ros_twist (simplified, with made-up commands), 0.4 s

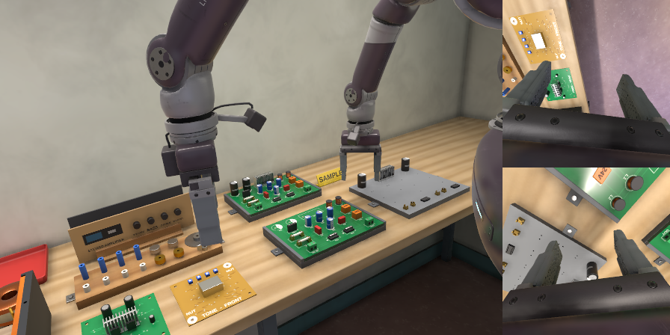R 386 -363 83, 0 1 -100, 98 20 0, 75. L 494 178 235, 0 0 -100, -59 81 0, 94. Base. Camera 205 538 482, 47 -81 -36, -88 -46 -11

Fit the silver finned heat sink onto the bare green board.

right_twist: {linear: {x: -0.053, y: -0.236, z: -0.002}, angular: {x: 0.00, y: -0.02, z: 1.27}}
right_gripper: {position: 0.075}
left_twist: {linear: {x: 0.000, y: -0.001, z: 0.000}, angular: {x: 0.00, y: 0.00, z: 0.00}}
left_gripper: {position: 0.094}
cmd_vel: {linear: {x: 0.000, y: 0.000}, angular: {z: 0.000}}
